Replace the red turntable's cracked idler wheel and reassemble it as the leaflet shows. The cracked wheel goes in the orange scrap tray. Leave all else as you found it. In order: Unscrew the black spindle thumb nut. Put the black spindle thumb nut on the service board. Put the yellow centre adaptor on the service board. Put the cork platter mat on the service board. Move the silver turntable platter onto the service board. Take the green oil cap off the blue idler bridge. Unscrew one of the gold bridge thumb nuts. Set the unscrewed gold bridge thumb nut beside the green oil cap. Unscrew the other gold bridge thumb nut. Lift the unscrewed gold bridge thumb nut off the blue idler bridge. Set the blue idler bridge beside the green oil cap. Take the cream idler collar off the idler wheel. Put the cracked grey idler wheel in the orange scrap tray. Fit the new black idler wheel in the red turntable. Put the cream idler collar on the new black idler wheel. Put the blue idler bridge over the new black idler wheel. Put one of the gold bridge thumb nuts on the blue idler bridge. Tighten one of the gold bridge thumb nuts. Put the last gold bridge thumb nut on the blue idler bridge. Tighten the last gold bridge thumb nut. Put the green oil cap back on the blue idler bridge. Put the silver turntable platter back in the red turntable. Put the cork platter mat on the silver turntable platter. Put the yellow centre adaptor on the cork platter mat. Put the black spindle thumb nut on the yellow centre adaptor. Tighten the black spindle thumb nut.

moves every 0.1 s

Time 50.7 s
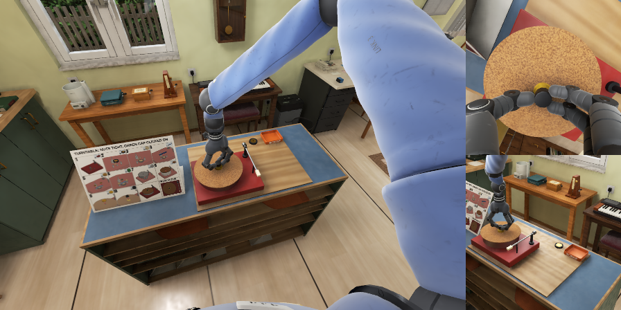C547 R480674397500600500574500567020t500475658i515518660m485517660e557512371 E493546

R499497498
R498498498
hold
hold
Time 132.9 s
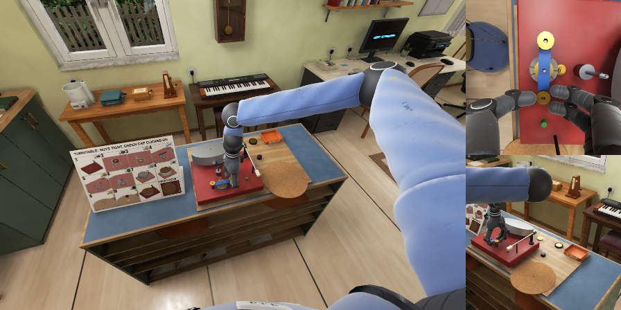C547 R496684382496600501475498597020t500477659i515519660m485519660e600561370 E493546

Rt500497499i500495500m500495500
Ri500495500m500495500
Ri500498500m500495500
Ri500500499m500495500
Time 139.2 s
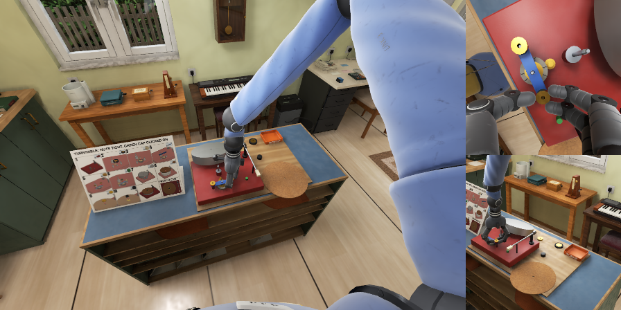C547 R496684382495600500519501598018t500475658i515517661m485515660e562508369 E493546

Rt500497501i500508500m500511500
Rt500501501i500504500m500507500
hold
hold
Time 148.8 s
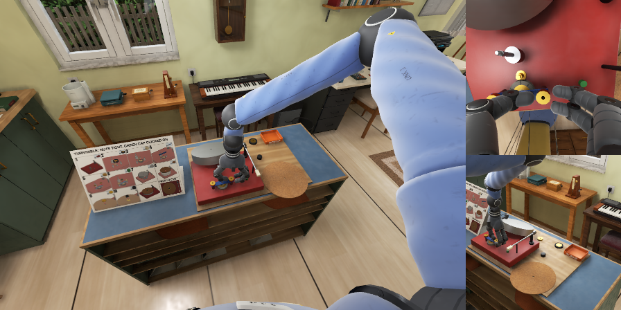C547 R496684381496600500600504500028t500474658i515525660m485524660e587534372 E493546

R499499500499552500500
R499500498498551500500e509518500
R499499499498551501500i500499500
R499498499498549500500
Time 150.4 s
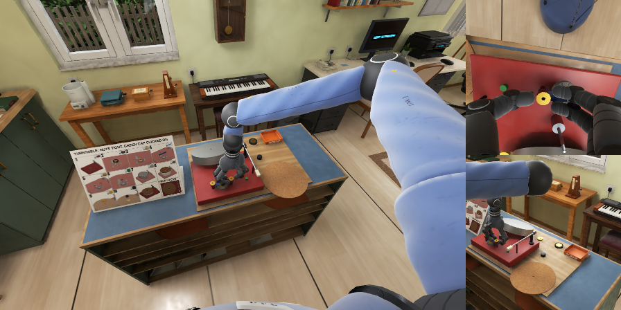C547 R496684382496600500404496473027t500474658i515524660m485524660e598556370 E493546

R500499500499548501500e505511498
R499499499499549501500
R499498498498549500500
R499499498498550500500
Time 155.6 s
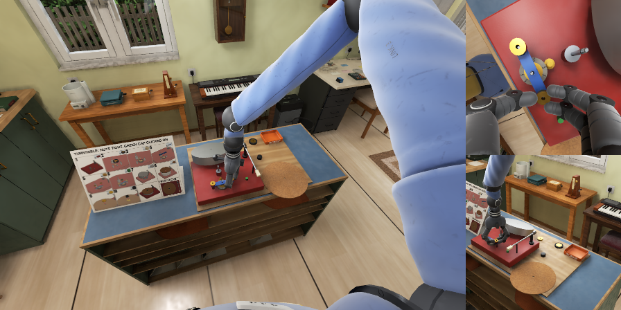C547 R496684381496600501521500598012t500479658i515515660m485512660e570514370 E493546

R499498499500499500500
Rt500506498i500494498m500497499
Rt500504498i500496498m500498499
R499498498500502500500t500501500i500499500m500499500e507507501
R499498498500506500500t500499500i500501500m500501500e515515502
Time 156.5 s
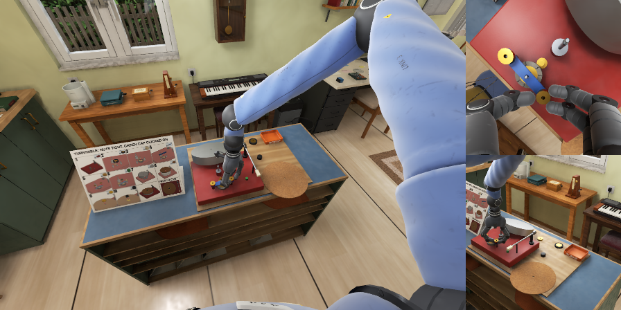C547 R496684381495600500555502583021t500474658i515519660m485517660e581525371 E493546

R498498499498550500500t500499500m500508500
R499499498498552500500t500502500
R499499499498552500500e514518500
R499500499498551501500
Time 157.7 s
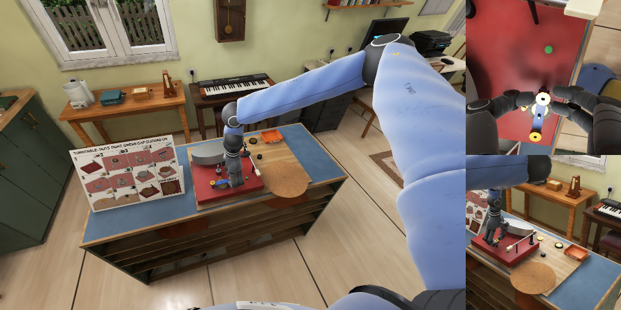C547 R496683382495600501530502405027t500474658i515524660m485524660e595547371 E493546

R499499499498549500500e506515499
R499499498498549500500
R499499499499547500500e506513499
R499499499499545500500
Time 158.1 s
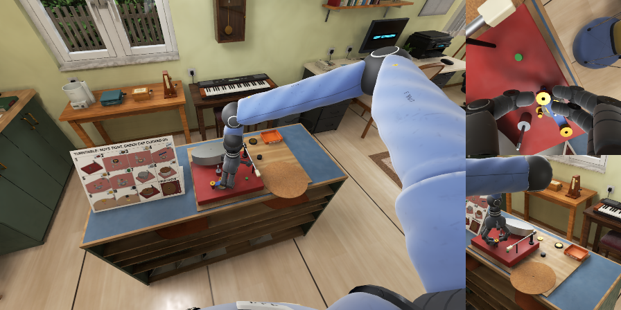C547 R496684382496600501460499408027t500474658i515524660m485524660e597553370 E493546

R499499499498544500500e502504500
R499499499498546501500
R499498499499548501500e504508499
R499499498498549500500
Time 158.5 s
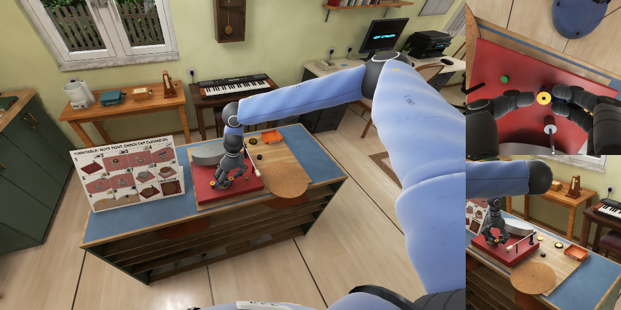C547 R496683382495600501412496453027t500474658i515524660m485524660e599556370 E493546

R499498499498549500500
R499498500498549500500e505513498
R499500499498548500500
R498499499498549500500
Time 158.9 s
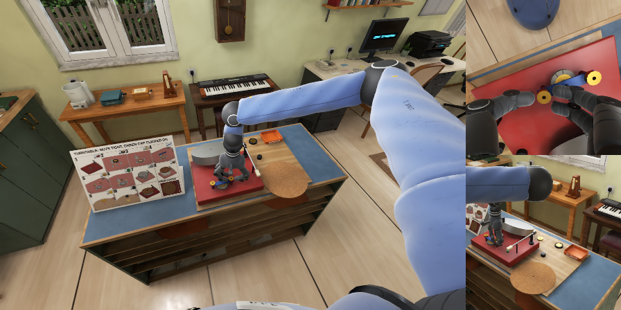C547 R496683382496600500403496524027t500474658i515524660m485524660e600561369 E493546

R499500498498549500500e504513498
R499499499499549500500
R499498499499548500500
R499499499499549501500e505512497
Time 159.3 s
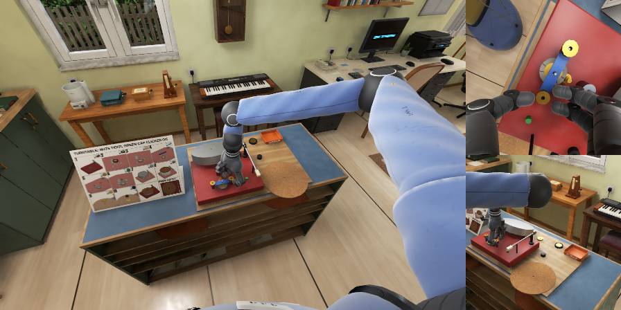C547 R496683382496600500443497582027t500474658i515524660m485524660e601566369 E493546

R499499499499543501500
R500499498499526500500
R500499498
hold
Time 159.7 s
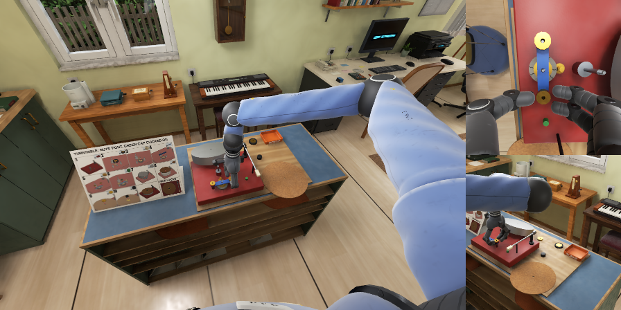C547 R496684382496600500480499598027t500474658i515524660m485524660e602569368 E493546

hold
R499500499t500506500i500495500m500496500e501498500
R499501499e500492501
Ri500495500m500496500e497489502
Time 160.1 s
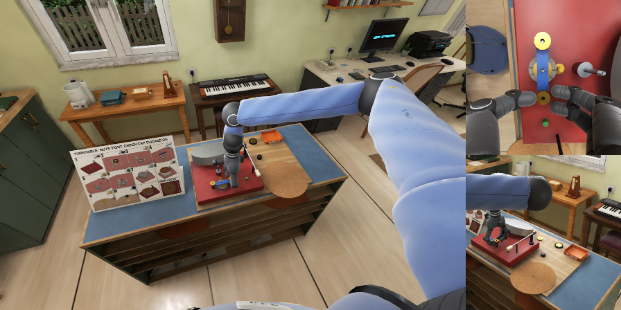C547 R496684382496600500479499598021t500478659i515521660m485522660e601567368 E493546

Rt500498500i500495500m500496500e497489502
R499499500500498500500i500495500m500496500
R499499500500494500500i500495500m500496501
R499499499501478500500i500495500m500496500
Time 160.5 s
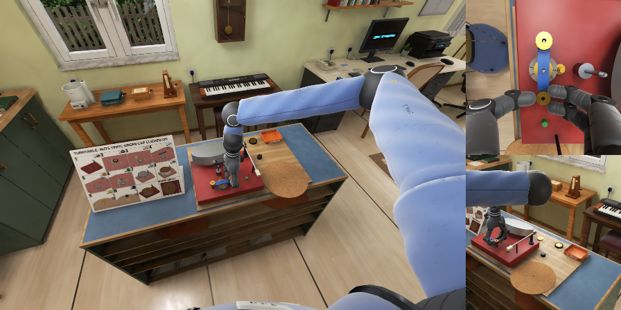C547 R496684382496600500476499597018t500476659i515516660m485517660e601563369 E493546

R499499498502461500500i500501500m500495500e498490501
R499499498502452500500m500495500
R499498499502450499500t500502500i500499499m500501500
R499499498502450499500t500505498i500495498m500499498
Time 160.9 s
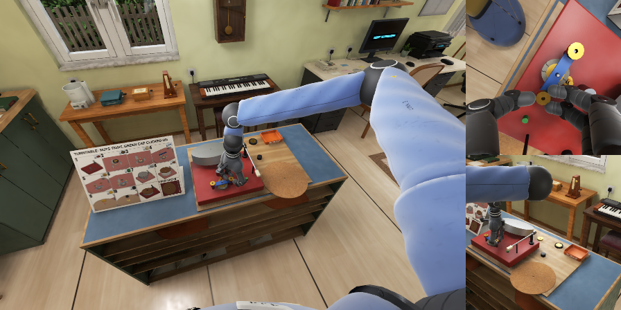C547 R496684382496600501423496563016t500476659i515517660m485513660e599560370 E493546

R499498498502451500500t500508497i500493497m500497498e496486502
R500498498502452500500t500509496i500492496m500494497
R500498499502453499500t500507497i500492497
R499498499502454499500t500507497i500491497e499499501
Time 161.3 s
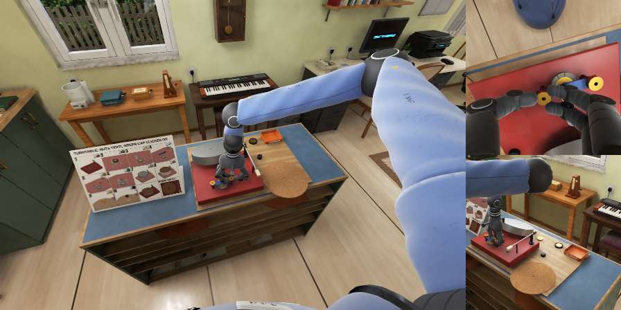C547 R496684382496600501400496497013t500479658i515515660m485513659e597554370 E493546

R499498498502454499500
R500498498502452500500e499491500
R500498498502451500500
R500498498502451499500e496487501
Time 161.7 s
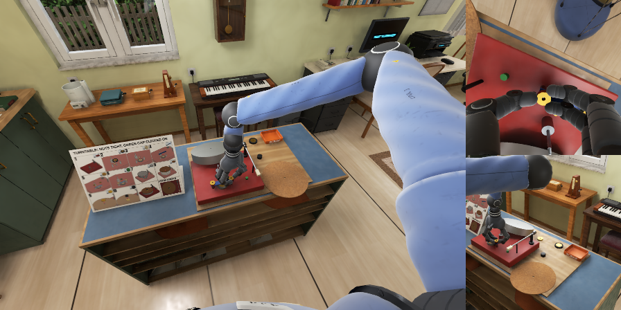C547 R496683382495600501419497441012t500479658i515515660m485513659e596550371 E493546

R500498499502450499500
R500498499502451499500e494485501
R500498499502451500500
R500498499502450500500e493485501
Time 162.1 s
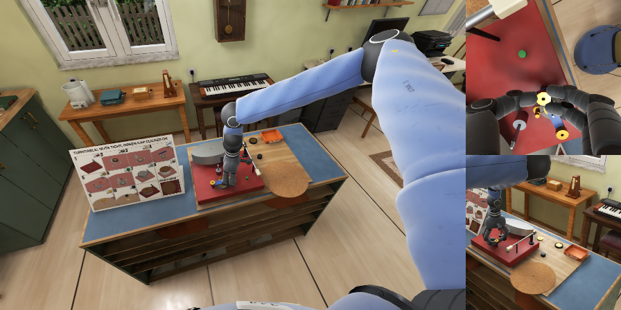C547 R496683382496600500488500401012t500479659i515514660m485513659e593543371 E493546

R500498499502449500500
R500499499503448500500e491484501
R500498499503449500500
R500498499502449500500
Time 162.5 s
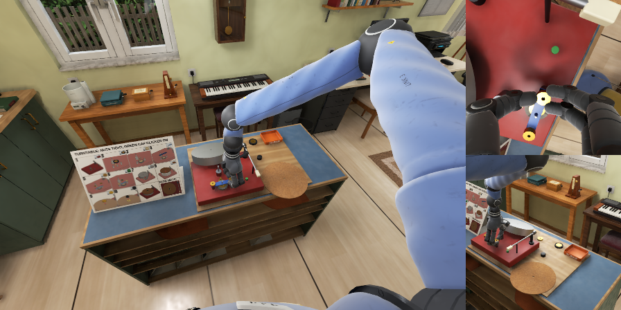C547 R496685381496600501559503419012t500479659i515514660m485513659e589538372 E493546

R500498499502449500500e492485499
R500498499502448500500
R500498499502449500500e490483499
R500498500502448500500
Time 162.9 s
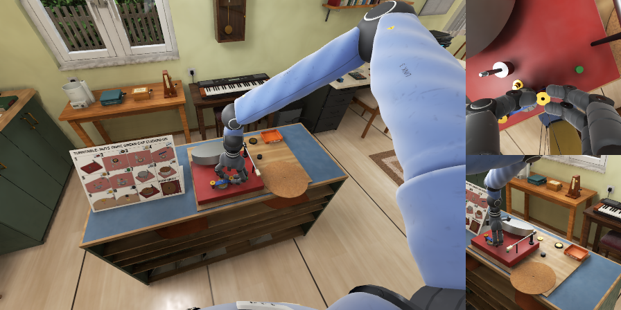C547 R496684381496600500598504481012t500478659i515514660m485512659e584530372 E493546

R499498499503448499500
R499498499503447500500e486482499
R499498499502448500500
R499498499502448499500
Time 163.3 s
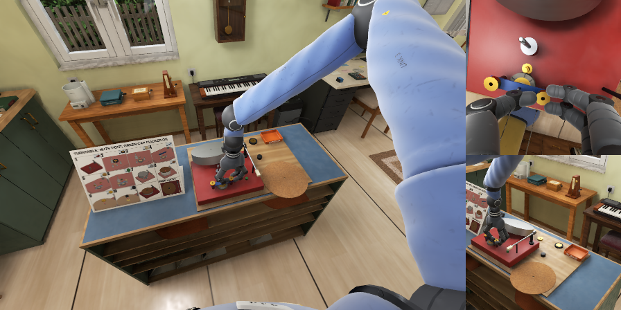C547 R496684381496600501584503554012t500478659i515514661m485512659e578522371 E493546

R499498499502448499500t500509495m500496499
R499498499502448500500e484484498
R499498499501456500500
R499498499501475500500
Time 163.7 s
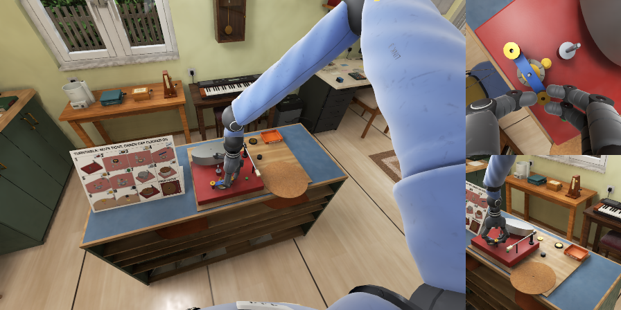C547 R496684381496600501527501596012t500478659i515514661m485513660e571515371 E493546

hold
Rt500507496i500493496m500496499
Rt500506497i500494496m500498499
Rt500504498i500496498
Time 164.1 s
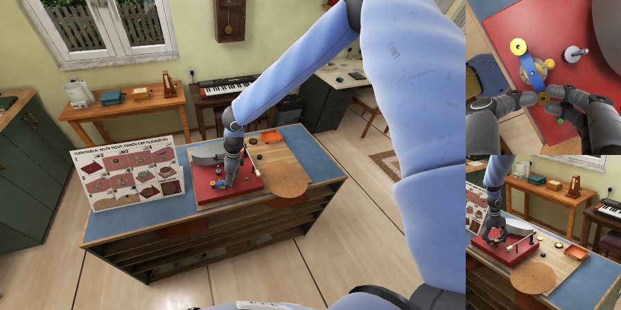C547 R496684381495600501521500598012t500478659i515514661m485513660e571515370 E493546

R499498498500501500500t500501500i500499500m500499500e507509502
R499497498500506500500t500499500i500501500m500501500e516515502
R499497498499516500500t500498500i500502500m500502500e527528503
R499498499499528500500t500496499i500503499m500503499e532535503
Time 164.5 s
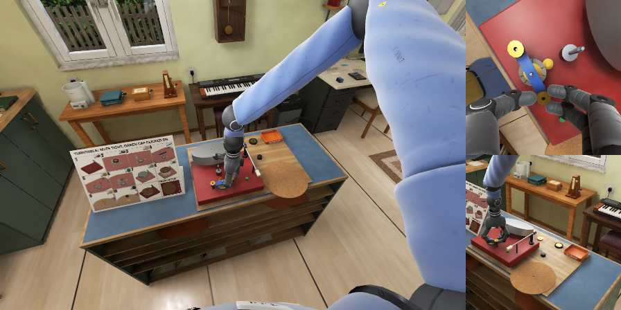C547 R496683381495600501531501595016t500477659i515516661m485515660e577520371 E493546

R500498499498540500500t500494500i500508499m500508499
R499499499498548500500t500496500i500509499m500510500
R498499499498551500500t500501500i500506500m500507501
R498500498498552500500i500502500
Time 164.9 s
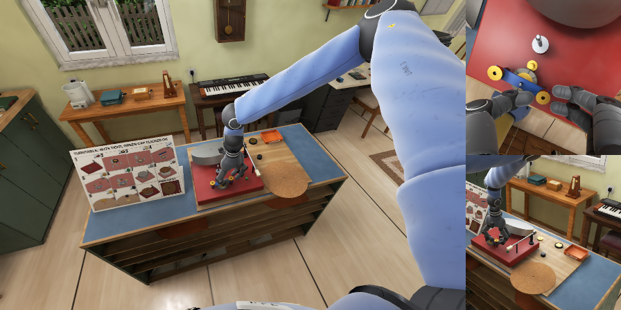C547 R496683381495600500583504556029t500472659i515524660m485524660e585531372 E493546

R499499499498551500500e512517500
R500499499498552500500
R499499499499551500500
R499499499498551500500
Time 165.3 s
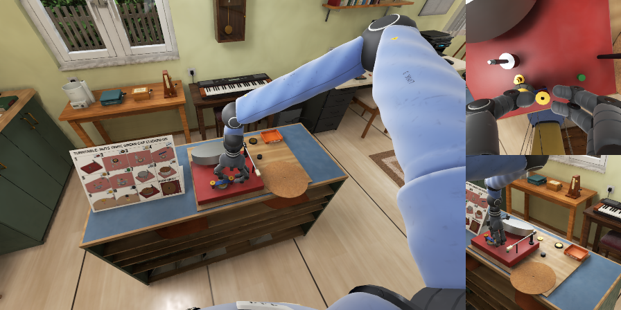C547 R496683381495600500599505485027t500475659i515525660m485524660e590538371 E493546

R499499499498552500500e508517500
R499499499498550500500
R498499499499549500500
R500500498498549500500e507516499
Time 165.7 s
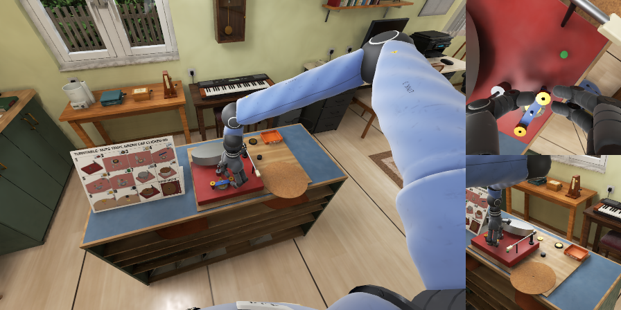C547 R496684382496600500569503428027t500475659i515525660m485524660e594546371 E493546

R500498499498550500500
R499498499499550500500
R499500499499549500500
R499499499498549500500e507515499
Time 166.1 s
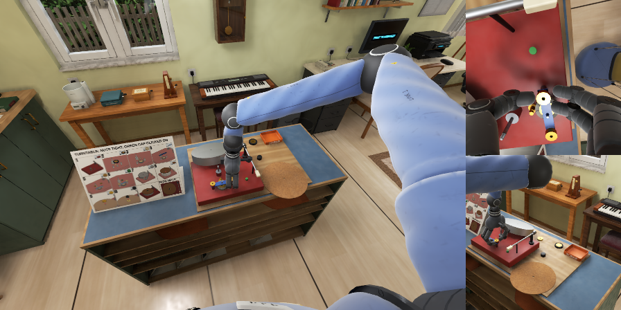C547 R496684382496600501494500400027t500475659i515525660m485524660e597553371 E493546

R499499499498547501500
R499499498499545500500e503506500
R499499499499545500500e501503500
R498498500498547500500
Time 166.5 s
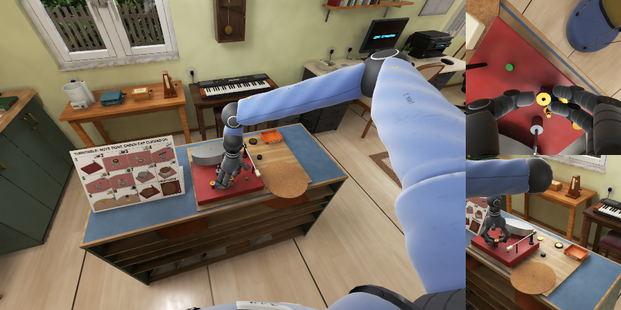C547 R496683382496600501433498426027t500475659i515525660m485524660e598554370 E493546

R499498499498548501500e506511498
R500499499498549500500
R499499499498549500500
R499500498498549500500e504516498
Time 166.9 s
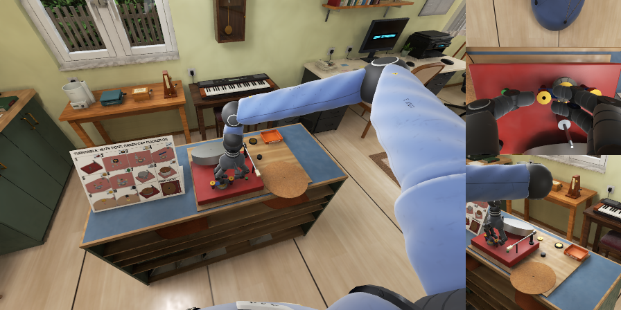C547 R496683382496600500401496488027t500475659i515525660m485524660e599559370 E493546

R499499499499549501500
R499499499498549501500e506512497
R499499498498550500500
R499498499498549500500
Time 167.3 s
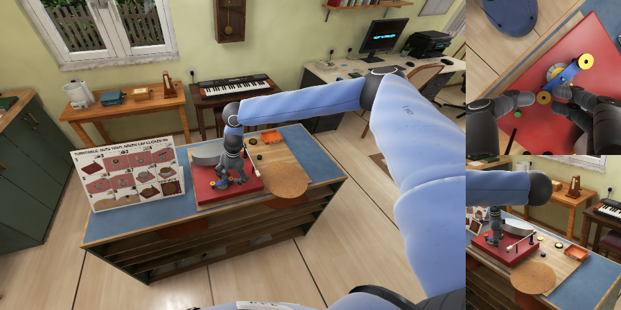C547 R496684382495600500418496557027t500475659i515525660m485524660e601565369 E493546

R499499498498549500500e503513498
R499499499499549500500
R499499499499543500500
R499499499499526500500
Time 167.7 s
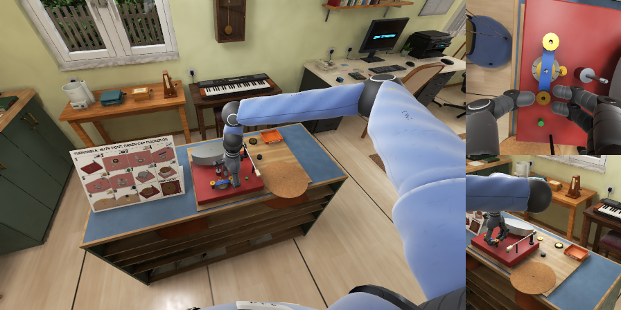C547 R496683382496600500473498596027t500475659i515525660m485524660e602570368 E493546

hold
hold
hold
Rt500505500i500495500m500495500e499493501
